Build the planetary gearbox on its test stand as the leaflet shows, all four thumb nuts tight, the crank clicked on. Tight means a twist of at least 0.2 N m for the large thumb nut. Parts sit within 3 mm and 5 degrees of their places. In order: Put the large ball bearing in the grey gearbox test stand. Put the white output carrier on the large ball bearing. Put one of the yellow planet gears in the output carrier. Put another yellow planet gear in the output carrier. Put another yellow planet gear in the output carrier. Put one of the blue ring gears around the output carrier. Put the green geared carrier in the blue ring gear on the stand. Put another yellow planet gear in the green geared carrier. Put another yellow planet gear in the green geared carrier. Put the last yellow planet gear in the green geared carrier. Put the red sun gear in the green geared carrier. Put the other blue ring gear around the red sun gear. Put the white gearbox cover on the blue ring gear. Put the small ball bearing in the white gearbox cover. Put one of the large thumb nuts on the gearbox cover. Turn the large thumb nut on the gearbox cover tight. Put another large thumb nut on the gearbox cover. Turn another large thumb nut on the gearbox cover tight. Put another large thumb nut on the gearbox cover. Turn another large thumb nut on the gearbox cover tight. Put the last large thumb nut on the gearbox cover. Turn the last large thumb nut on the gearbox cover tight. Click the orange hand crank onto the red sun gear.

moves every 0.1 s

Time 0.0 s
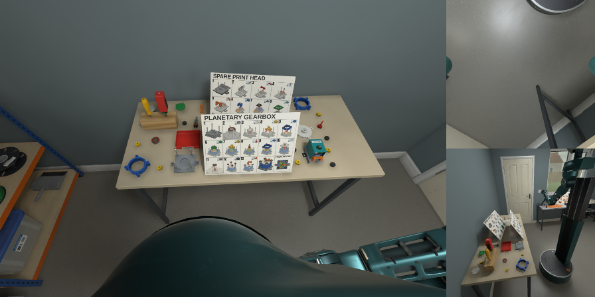C556 R620657249500600500476500597148t500416653i573542653m427542653e556625255

hold
R498500501500498500500t500506500i495497500m505497500
R496500502500495500500t500512500i490494500m510494500
R493500504500491500500t500511500i490494500m510494500
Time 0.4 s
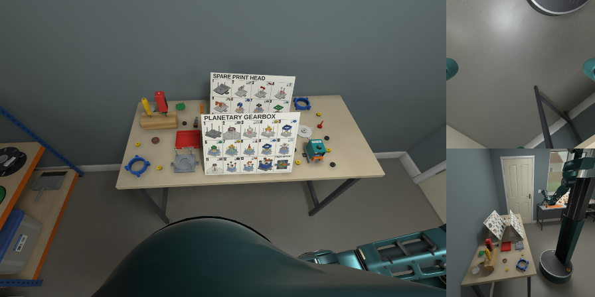C556 R619657249500600500471500596134t500425653i565538653m435538653e555626255

R491499505500487500500t500509500i491495500m509495500
R489499506500484500500t500506500i491495500m509495500
R488499506500483500500t500505500i491495500m509495500
R487499507500483499500t500505500i491495500m509495500
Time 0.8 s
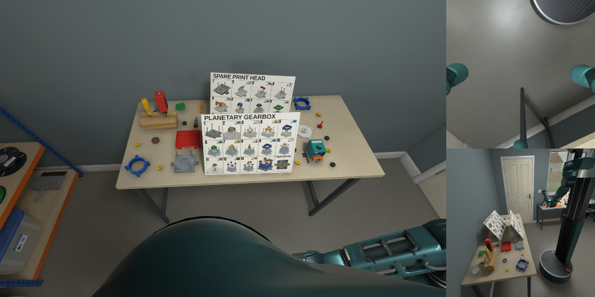C556 R615657252500600500450500587112t500433653i555532653m445532653e550630255

R487498507500483499500t500507500i491495500m509495500
R487498507500482500500t500508500i491495500m509495500
R487498506500483500500t500508500i490494500m510494500
R486499506500483499500t500508500i490494500m510494500
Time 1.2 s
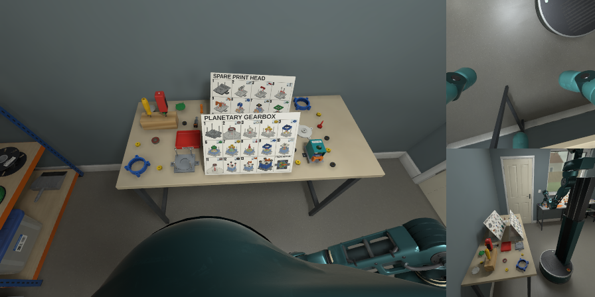C556 R609656255501600500430501571090t500442653i544525653m456525653e543634255

R486498507500483499500t500508500i490494500m510494500
R485498507499483499500t500508500i490494500m510494500
R486498507499483499500t500508500i489494500m511494500
R487499506499484499500t500511500i495497500m505497500
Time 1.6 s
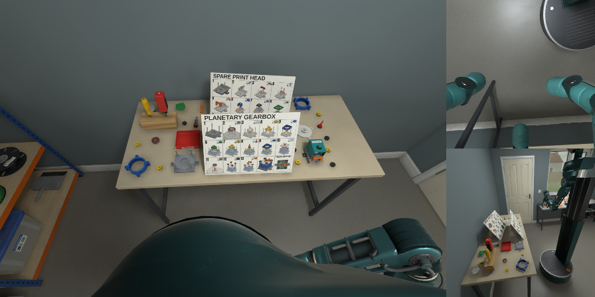C556 R603655258503600499414503552065t500452653i532518653m468518653e537638254

R488499505500486499500t500512500i495497500m505497500
R491499504500490499500t500513500
R494499503500493499500t500504499i492495498m508495498
R497499501500496500500t500514495i480489492m520489492
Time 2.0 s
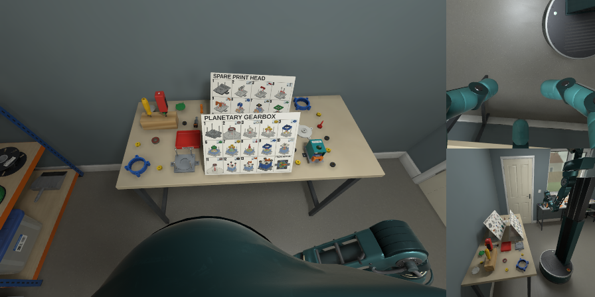C556 R600655259505600499408505539047t500464652i526515652m474515652e532640253

Rt500505498i496498498m504498498
R500500500t500501501i506504502m494504502
hold
hold
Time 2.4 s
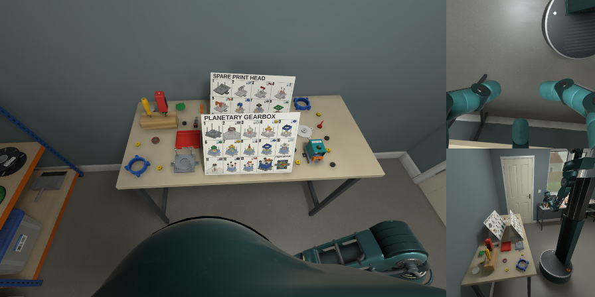C556 R600655259504600499408504539047t500467652i527516652m473516652e532640253

B503500504
B512500514
B524501529
B535501543
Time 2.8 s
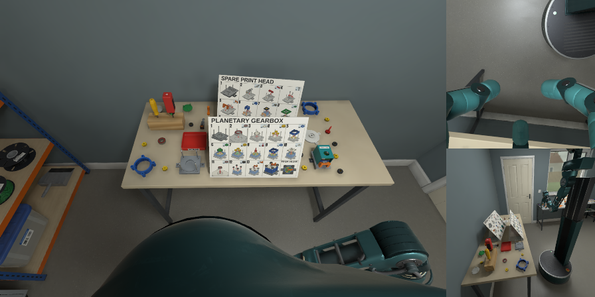C555 R599655260504600500408504539049t500467653i529517653m471516653e531640256

R498500507 B544502555
B553503565
R498499503499499500500 B559504573
R498499501 B562504575
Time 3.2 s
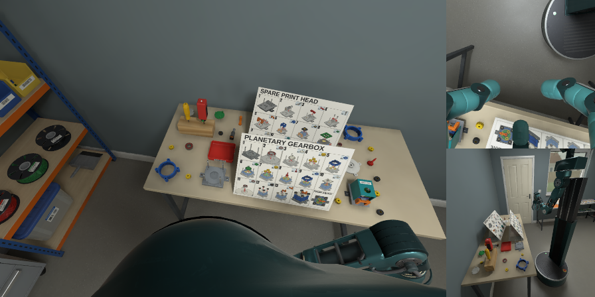C556 R599655259504600499408504538050t500467653i529517653m471517653e533640249

B562504575
B560504573
B556504569
B549503560
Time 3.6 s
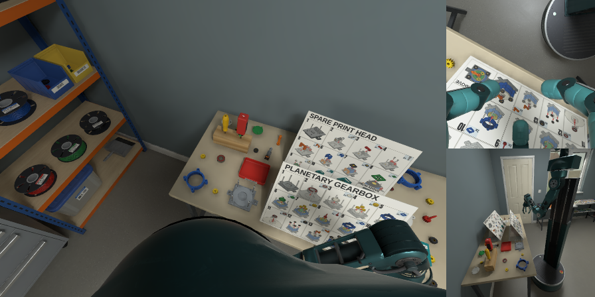C556 R600655259504600499408504538050t500467653i529517653m471517653e533640249

B541502549
B531502536
B519501523
R501500495
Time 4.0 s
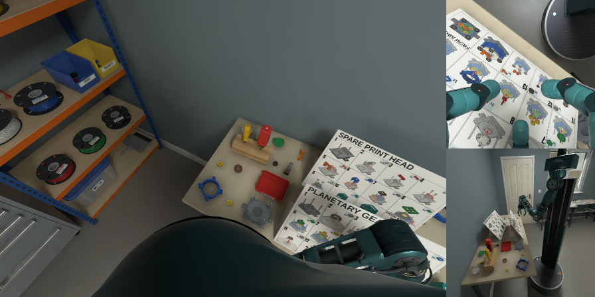C556 R600655259504600498408505538050t500467653i529517653m471517653e533640251

R502500495501501500500
hold
hold
hold
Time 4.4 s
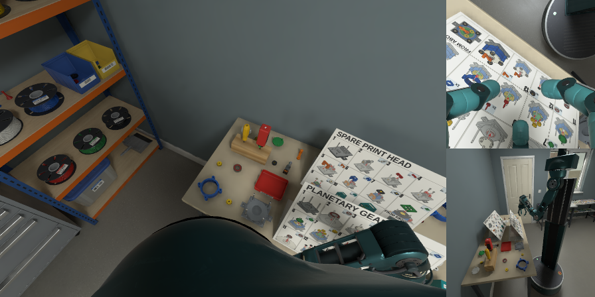C555 R600655260504600499408504539050t500467653i529517653m471517653e531640254

hold
hold
hold
hold
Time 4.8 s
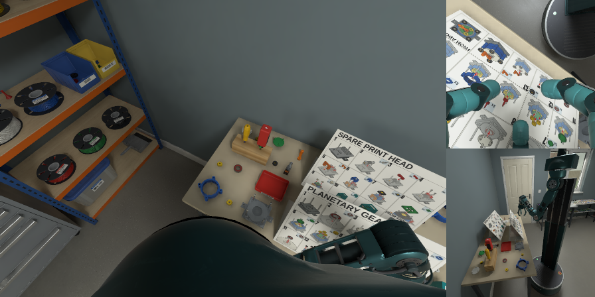C556 R600655259504600499408504539050t500467653i529517653m471517653e532640253

R498498507500498500500
R494495517500497500500
R490491528500494501500
R488488536500492501500
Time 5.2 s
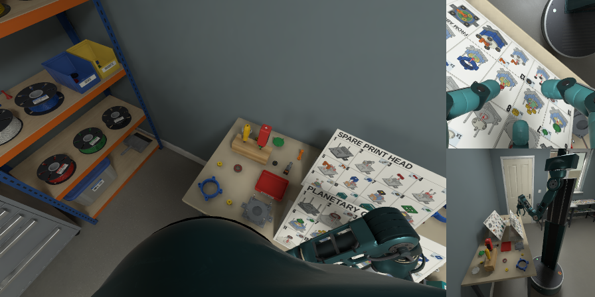C556 R597652267504600499406504533050t500467653i529517653m471517653e532640256

R486486543500491501500
R484485546501490501500
R482484548501489501500
R481485548501489501500
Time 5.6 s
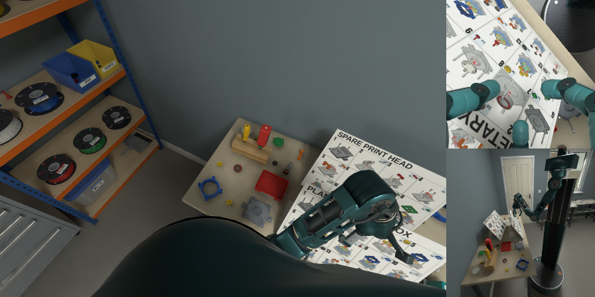C556 R590646287503600500402503519050t500467653i529517653m471517653e533638265

R480485548501490501500
R479487548501490501500
R478489548501489501500
R477492547501489501500
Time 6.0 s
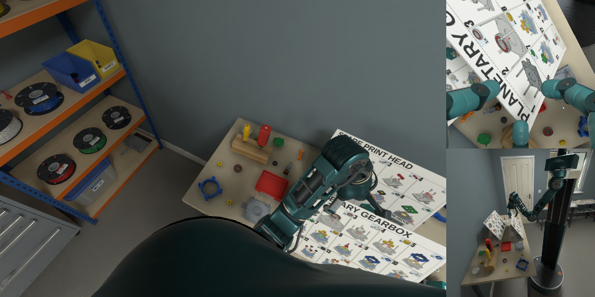C556 R581641307502600501400502503050t500467653i529517653m471517653e532634275

R474498546500489501500
R472503545500489500500
R471509544500489500500
R471514543500490501500
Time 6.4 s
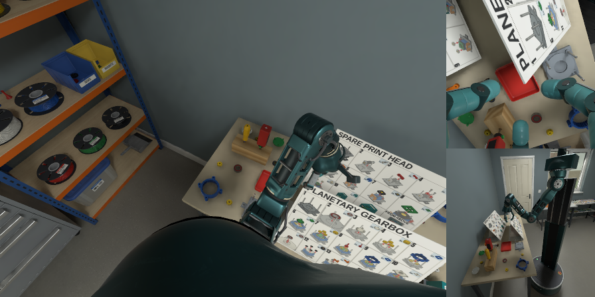C556 R570642323502600501401502489050t500467653i529517653m471517653e526633284

R470520539500490501500
R469525535500490501500
R468528533500491501500
R468530532500491501500
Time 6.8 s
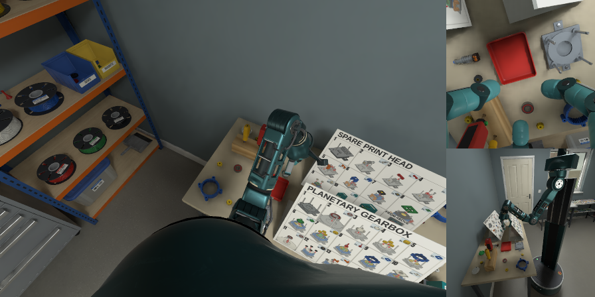C556 R556654341500600499403500474050t500467653i529517653m471517653e518634287

R468531530500491500500
R468531529501491500500
R468531529501491500500
R467532528500491501500
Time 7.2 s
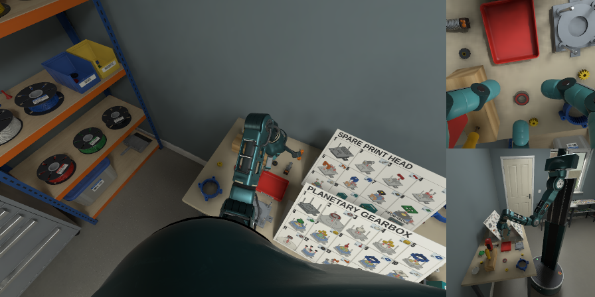C556 R544665352500600499407500463050t500467653i529517653m471517653e511635287

R467533526500491501500
R468534525501490500500
R468535524502490500500
R469536523501491500500
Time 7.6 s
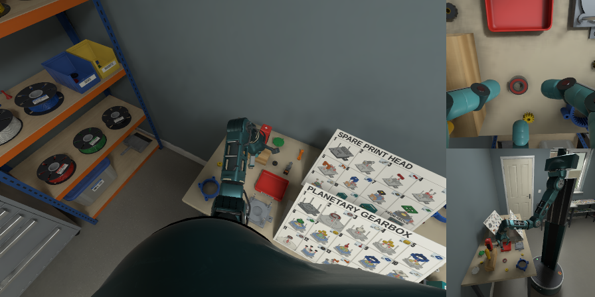C556 R528682363500600499414499449050t500467653i529517653m471517653e506634290

R474537519501491500500
R480536515501492500500
R488530508501495500500
R495522504
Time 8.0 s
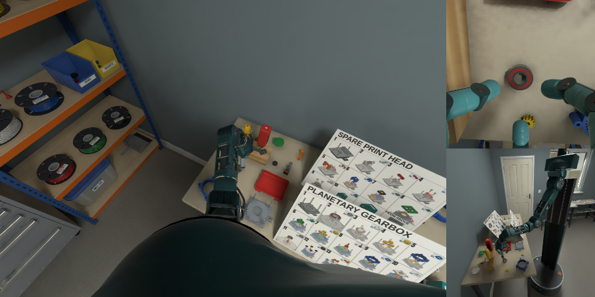C556 R521696368500600499419500441050t500467653i529517653m471517653e503632293

R500512500
R501503500501500500500
hold
hold
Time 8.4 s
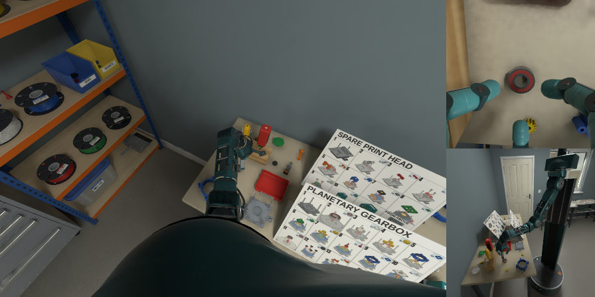C556 R521697369500600500419500441050t500467653i529517653m471517653e502632293

R500509500
R499518500
R498524500
R498525501
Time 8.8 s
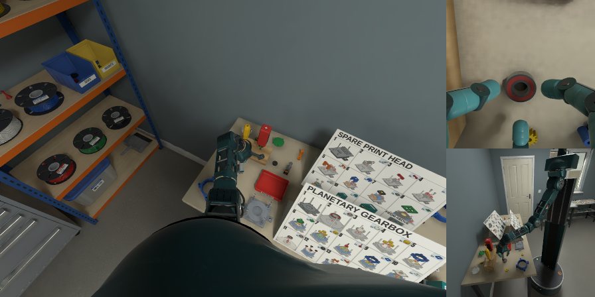C556 R520705369500600500419500441050t500467653i529517653m471517653e502631294

R499523501
R499518500
R500513500
R500509500
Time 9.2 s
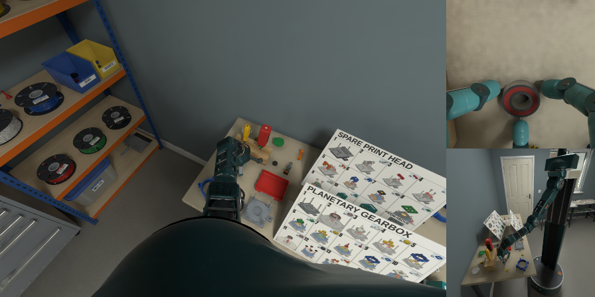C556 R520712369500600500419500441050t500467653i529517653m471517653e502628298

R500505500
hold
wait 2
Rt500505500i495497500m505497500
hold
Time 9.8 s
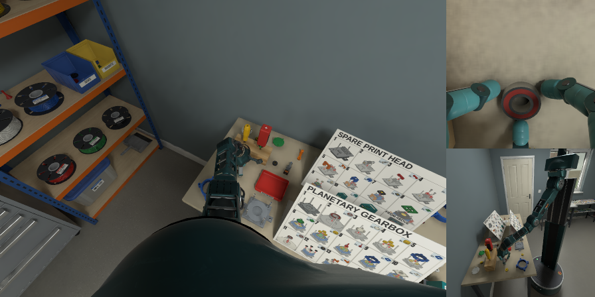C556 R520713369500600500419500441048t500468653i528516653m472516653e502628299

Rt500505500i495497500m505497500
Rt500505500i495497500m505497500
Rt500505500i495497500m502499500
Rt500501500i498499499m502499499
Rt500504498i494497497m506496497
Rt500507497i490494495m511494495
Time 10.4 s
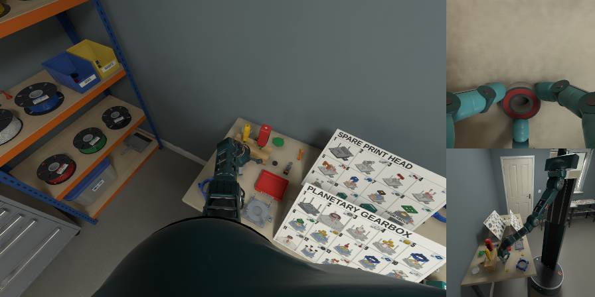C556 R520713369500600500419500441038t500473653i523513653m476514653e502628299

Rt500509496i488493494m513493494
Ri488493495m512493495
hold
hold
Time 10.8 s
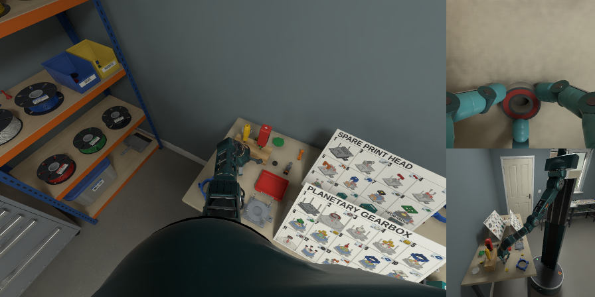C556 R520713369500600500419500441036t500474652i523513652m477513652e502628299

R500488500
R501477500
R502470496500502500500
R504468489500505500500
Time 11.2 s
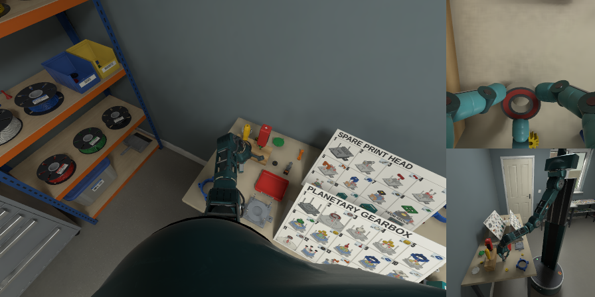C556 R520705369500600500419500442036t500474652i523513652m477513652e502631294

R510469475500510500500
R516472462499514500500
R518474454499515500500
R518475453499515500500
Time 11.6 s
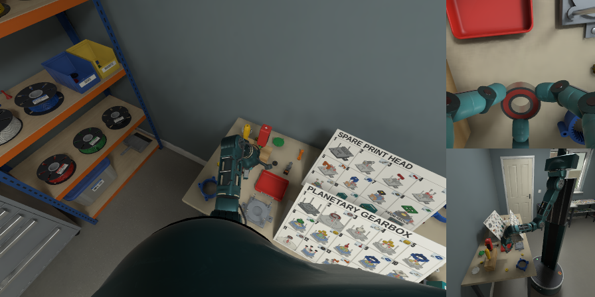C556 R527692352500600501409501459036t500474652i523513652m477513652e503639281

R518476452499515500500
R517477451499515499500
R516480450499515499500
R516484449499515500500
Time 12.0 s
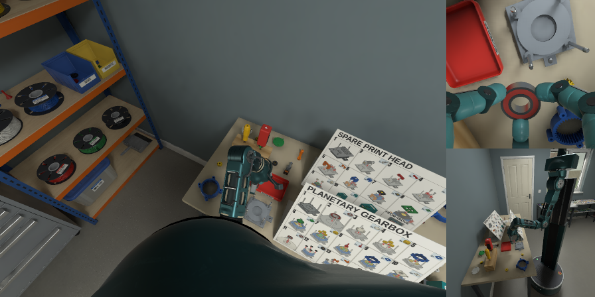C556 R534682332501600501402501479036t500474652i523513652m477513652e504644268

R515490450499514500500
R514496455499513500500
R510504470499510500500
R505510485499506500500
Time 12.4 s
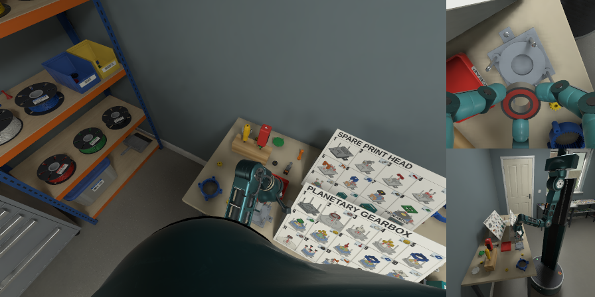C556 R539682317500600500400500496036t500474652i523513652m477513652e503646257

R502509495
hold
hold
hold
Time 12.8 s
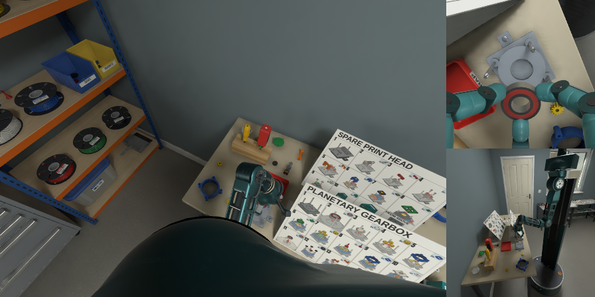C556 R539684315501600500400501497036t500474652i523513652m477513652e503646255

R499509500
R499519500500501500500
R499526500
R499528501
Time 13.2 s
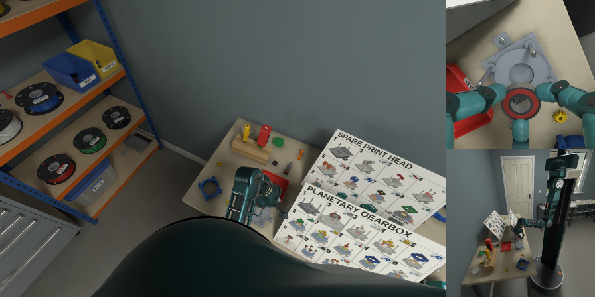C556 R539692316500600499400500498036t500474652i523513652m477513652e502647254

R499529501
R500528500
R500524500
R500519500
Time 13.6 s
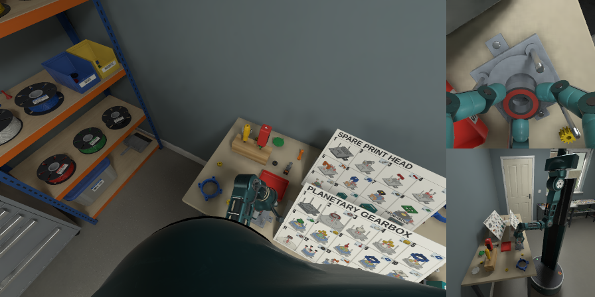C556 R539703316500600500400500498036t500474652i523513652m477513652e502647252

R500515500501500499500
R500512499502500499500
R500507500
hold
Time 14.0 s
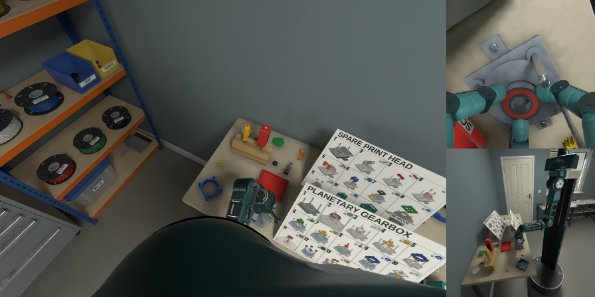C556 R539707316501600501400501498036t500474652i523513652m477513652e502647251

hold
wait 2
R500501500501500500500
R500503499501499499500
R500503499501499499500
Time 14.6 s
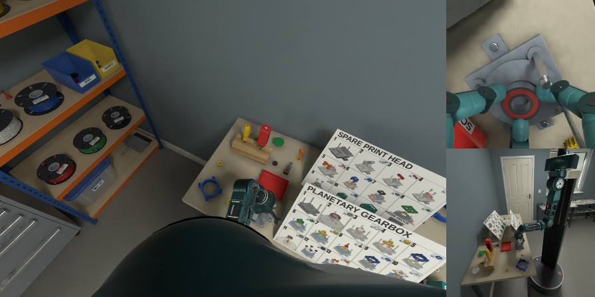C556 R539708316502600502400502497036t500474652i523513652m477513652e501647251

R500503500
R499502499
R499501498
R499501498
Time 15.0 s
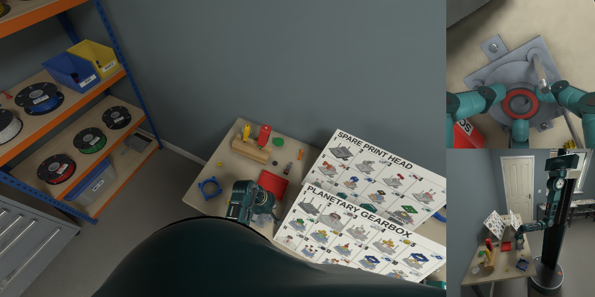C556 R539708316502600503400502497036t500474652i522513652m477513652e501647250

R499501498
R499501499499501501500
R499501499498500501500
R500501500497500501500
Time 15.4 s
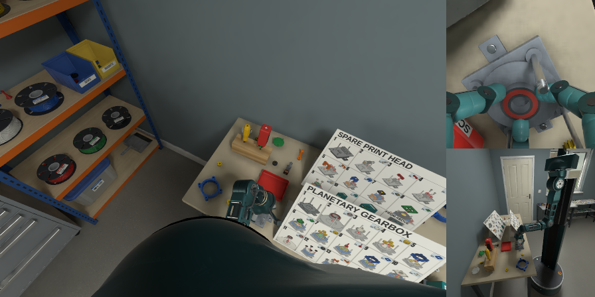C556 R538708315501600502400501497036t500474652i522513652m477513652e501647251

R500501500498500501500t500509497i489495496m511493496
R500501500
R501502500
R501501500
